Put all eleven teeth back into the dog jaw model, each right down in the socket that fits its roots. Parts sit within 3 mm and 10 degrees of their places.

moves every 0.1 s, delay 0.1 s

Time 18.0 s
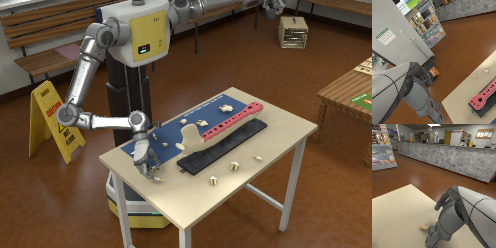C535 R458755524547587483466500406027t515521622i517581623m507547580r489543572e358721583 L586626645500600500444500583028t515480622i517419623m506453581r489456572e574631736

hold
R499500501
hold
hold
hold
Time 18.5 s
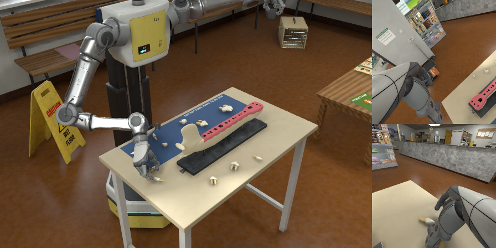C535 R457758526547587484467500406027t515521622i517581623m507547580r489543572e357722585 L586627645500600500444500583028t515480622i517419623m506453581r489456572e574631736

R502505499500501499500t500503500i500497500
R506511498500502499500t501505500i501495500
R507513498
R506512499500501500500t501504500i501495500
R505510499t501504500i500495500
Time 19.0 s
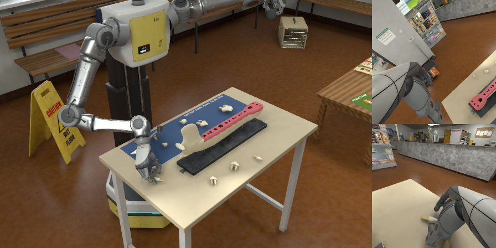C535 R459762525548586483466501406020t515525622i518576623m507547580r489543572e360724586 L586627645500600500444500583028t515480622i517419623m506453581r489456572e574631736

R503506499t501504500i500495500
R501503500t501504500i500495500
Rt501504500i501495500
R499500500t501504500i501495500
Rt500504500i500495500
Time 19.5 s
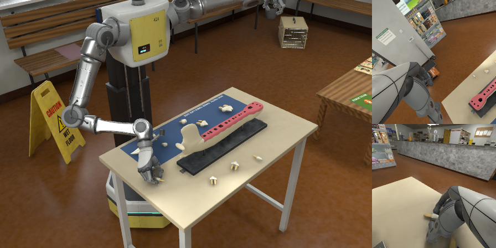C535 R461765525547586483465501406011t516531622i518569623m507547580r489543572e363725587 L586626645500600500444500583028t515480622i517419623m506453581r489456572e574631736

Rt501504500i500496500
Rt500504500i500496500
Rt501504500i501496500
Rt500499500i500500501
Rt500502499i500498498m500500499r500500499
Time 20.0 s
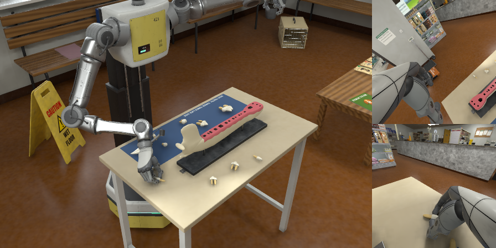C535 R461765525547586483465501406003t517536622i519563624m507547580r489543572e363725587 L586627645500600500444500583028t515480622i517419623m506453581r489456572e574631736

Rt500505498i500495497m500500497r500500497
Rt501508498i501493497m500500496
Rt500504499i501496499r500500497
R500498501t500502500i500499500m500500497r500500497
R501493505i500498499m500500497r500500497e501498497
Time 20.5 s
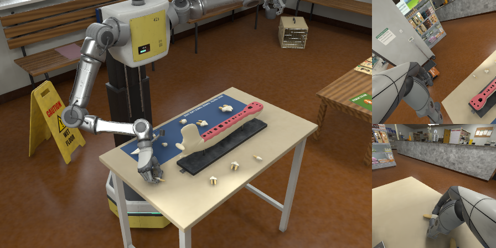C535 R461765525547586483465501406001t518537622i519563623m507547576r489543568e363725587 L586627645500600500444500583028t515480622i517419623m506453581r489456572e574631736

R504487513500499500500m500500497r500501497e502499498
R513484532496494504500t500503499i500496498e505504502
R522485551491489508500e511508506
R530484557487485510500t500504499m500501498r500501499e518508504
R534483555485482511500t500505498i501495498r500501498e524507499 L499499501
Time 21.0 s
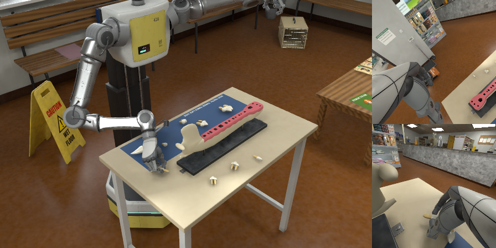C535 R466759538544588481473493404002t517537622i519563623m507547573r489544565e364726588 L586626645500600500444500583028t515480622i517419623m506453581r489456572e574631736

R537483552485480513500t500506498i501494498m500501497r500501498e530506494
R539482549484478515500t500506498r500501498e536504491
R541481548483477515500t500507498i501493497m500500498r500501498e541501488
R542481547483476516500t500507498m500500498e545499487
R544481545483475516500t500507498e549496486
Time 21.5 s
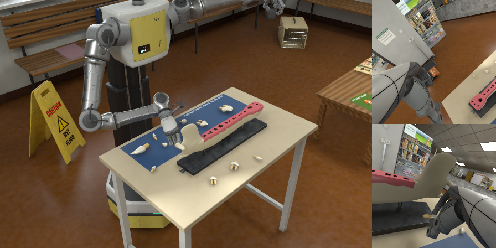C535 R486750565531589468515462409002t518537622i519562623m507548569r489546562e381729586 L586627645500600500444500583028t515480622i517419623m506453581r489456572e574631735

R546481543483475516500t500507498r500500499e551492486
R547480541484474516500e553488487
R547480539484474516500e554485488
R548481538484474516500e554482488
R549480537485474515500e554477489
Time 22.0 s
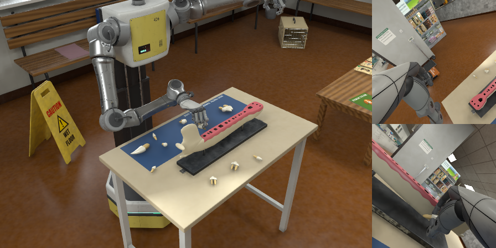C535 R510740587523584451564449443002t518537622i519562623m507548568r489546560e409725580 L587627645500600500444500583028t515480622i517419623m506453581r489456572e574631735

R549480536486474514500e553473490
R550481534486473513500e551470492
R551481532486473512500e549468493
R552481531487474511500e548464495
R552483530487474510500e546461497
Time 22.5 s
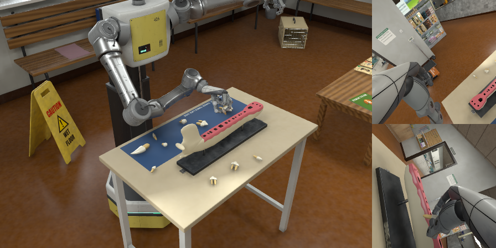C535 R538730606528574440592460494002t518537622i519562623m507548568r489546560e438711576 L587627645500600500444500583028t515480622i517419623m506453581r489456572e574631735

R553484528487473509500e543459499
R554487526486473508500e541458501
R554490523486472508500e539456504
R550496517486473508500e533459506
R542501510487476507500e527464507
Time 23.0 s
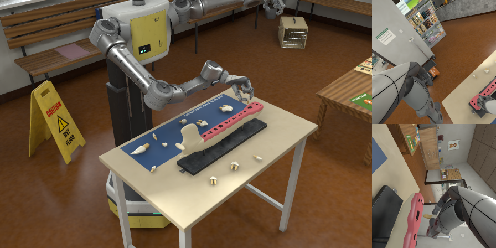C535 R568723621546564438587483546001t518537622i519562623m507548568r489546560e462689578 L587627645500600500444500583028t515480622i517419623m506453581r489456572e574631735

R526507504491483505500
R512509500495490503500
R503506499
Rt500506498i501494497
Rt500503499i501496498
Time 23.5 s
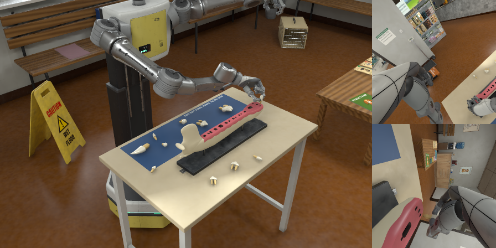C535 R581726624556558441573499569001t518537622i519562623m507548568r489546560e469679580 L587627645500600500444500583028t515480622i517419623m506453581r489456572e574631735

Rt500502500i501497499m500500502r500500502
Rm500500503r500499503
Rt500503499i500497499m500499503
Rr500499502
R497499500
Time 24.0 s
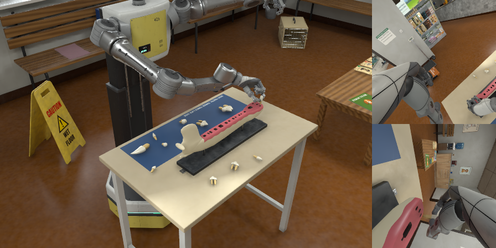C535 R581726624556559442573499569002t517537622i519563624m507548570r489545563e469679580 L587627645500600500444500583028t515480622i517419623m506453581r489456572e574631735

hold
hold
hold
R499500500
R499501500
R499503500501500500500
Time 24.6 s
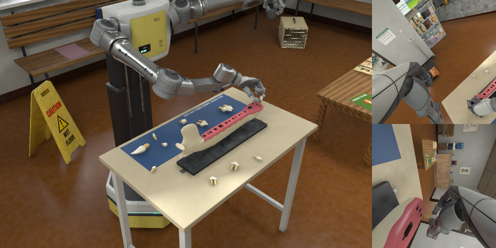C535 R581727624556559442573499569002t517537622i519563624m507547571r489545564e469679580 L587627645500600500444500583028t515480622i517419623m506453581r489456572e574631735

R499504500
R498506500
R498508500
R499509499
R499509499
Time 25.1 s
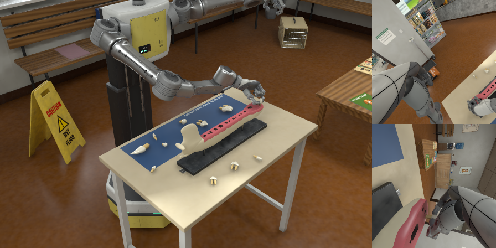C535 R581731624556559442573498569002t517537622i519563624m507547571r489545564e468682581 L586627645500600500444500583028t515480622i517419623m506453581r489456572e574631735

R498506500
R498503500
hold
Rt500504499i501496498m500500501
Rt500505499i501495498m500501500r500500499
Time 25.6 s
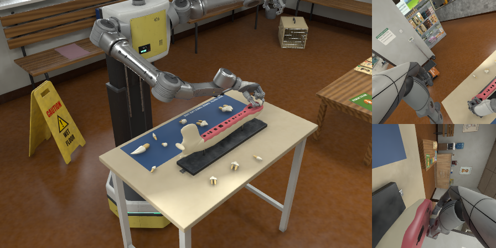C535 R581733623556559442573498569002t517537622i519563624m507547571r489545564e468684582 L586626645500600500444500583028t515480622i517419623m506453581r489456572e574631735

Rt500505498i501494497m500501499r500501498
Rt500504499i501495498 L498501499
Rt500501500i500498500m500499500r500500501 L496509493500502500500
Rt500499500i500501500m500499501 L495520485500504499500
R498499500 L494533477500507498500
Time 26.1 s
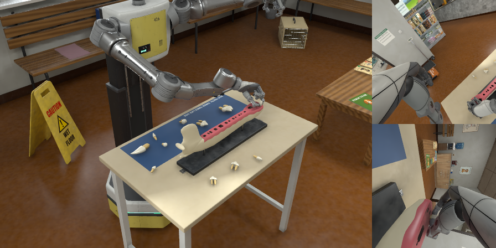C535 R581733624556559442573498569002t517537622i519563624m507548571r489545563e468684582 L586630643500600500446500584028t515480622i517419623m506453581r489456572e574632735

R499499500t500499500i500502500 L492541471499509497500
R499498500t500499500 L491544469499510497500
Rt499497500i499504500 L490545469499512497500
R498497500t499493500i499508500m500500503r500499502 L490545468499512497500
R498496501t499491500i499510500m500500506r500499505 L490545468499512497500
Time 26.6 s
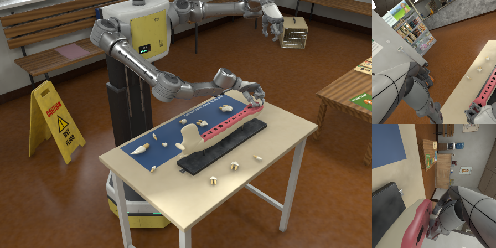C535 R581733624556559442573498569007t517534622i518567624m507547571r489545564e468684582 L583653627505600499462502593028t515480622i517419623m506453581r489456572e576645728

R496490502501500500500t499491500i499509500m500500506r500499505 L490544469499513497500
R492484504504501499500t499495500m500500505r500499504 L490544469499514497500
R485477498515504496500r500499503 L491545468499514496500
R478473490527508493500e469518477 L491545468499514496500
R473474480532510491500m500500501r500500501e459526475 L490544468499515496500
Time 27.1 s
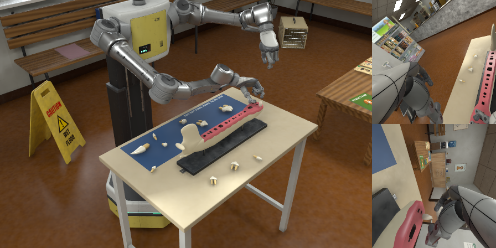C535 R577726624556566450575485564021t515524622i517577624m507547579r489543571e465684578 L579677610510599497487504599028t515480622i517419623m506453581r489456572e576661718

R470476473532510491500 L490544468498515496500
R467478469532510491500 L491545469498515496500
R466479467532510491500 L492545470499516496500
R464480465532510491500 L492544469499516495500
R462481462533510491500 L492544469498516495500
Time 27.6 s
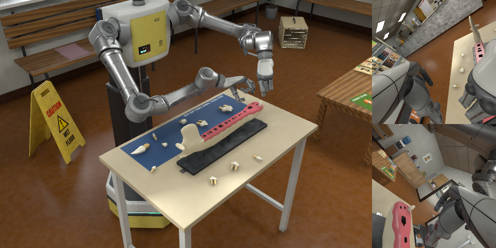C535 R561714610561578484578444527022t515524622i517577624m507547580r489543571e439700566 L575702592515599492517505598028t515480622i517419623m506453581r489456572e572674707

R461481460533510491500e444529502 L492545469498517496500
R460481459532511492500e446525505 L492545469499517496500
R458481457532511492500e447523509 L493545470499517495500
R456481455532510491500e448520512 L493545470498517495500
R455480455530510491500e450515511 L494545471498517495500
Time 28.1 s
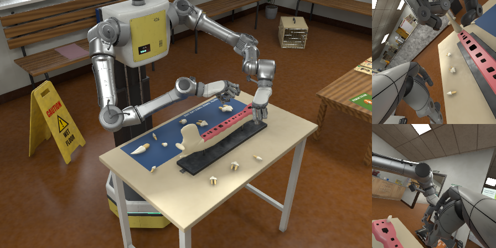C535 R540703589571568517570433474022t515524622i517577624m507547580r489543571e409714567 L572727575519597486547504588028t515480622i517419623m506453581r489456572e566683691

R454480455529509492500e454510510 L495545471499518495500
R455480456526508493500e457505507 L496546472499518495500
R457479458522507494500e461498502 L498545475499516496500
R464482467514505496500e468492496 L501534484499510497500
R474486478507503498500e476488492 L502520494
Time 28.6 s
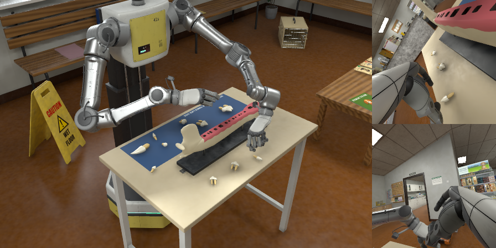C535 R517691565582546534556447436022t515524622i517577624m507547580r489543571e384718570 L570753559520596478572501569028t515480622i517419623m506453581r489456572e554687669

R487491490e488491494 L502507500
L501501502
L500499502499500500500
R500500501
hold
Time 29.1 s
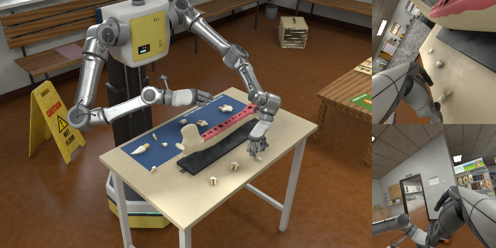C535 R513688561583544534554449433022t515524622i517577624m507547580r489543571e377714568 L571756558520595477573501568028t515480622i517419623m506453581r489456572e550688664

hold
hold
R501499502 L500498502
R501499503 L500498503
hold
hold
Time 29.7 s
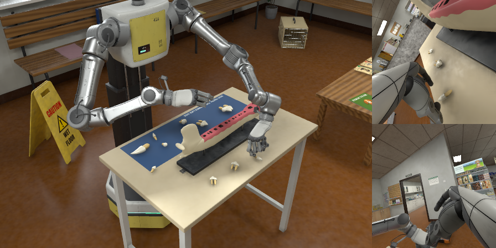C535 R513688561583544534554449433022t515524622i517577624m507547580r489543571e377715568 L571756558520595477573501568028t515480622i517419623m506453581r489456572e551688665

L499498501
R500499501
L499502502t500497500i500503500
L498510504t501495500i501505500
L498515504
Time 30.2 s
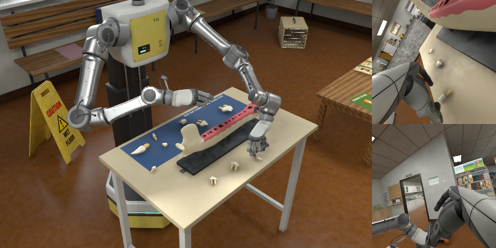C535 R513688561583544534554449433022t515524622i517577624m507547580r489543571e377715568 L571757558520595477573501568027t515479622i517419623m506453581r489456572e550688664

L499516502t501496500i501505500
L500513500500499499500t501496500i500504500
L500509500t501496500i500504500
L500505501t501496500i500504500
Lt500496500i500504500
